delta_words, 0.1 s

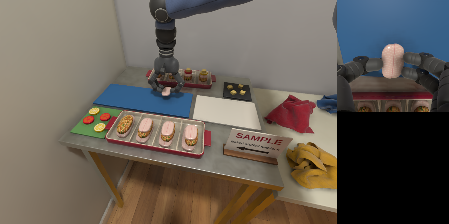R -9 425 626, 0 100 0, -97 0 25, 33, tips 0 -29 159, 15 27 160, -15 27 160. Base. Head -2 41. Camera 475, 0 67 75, 100 0 0

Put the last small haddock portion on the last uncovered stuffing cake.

R left 32 up 12 near 38 ccw 1 close 15t500504499i500497499m500496499 B500500500
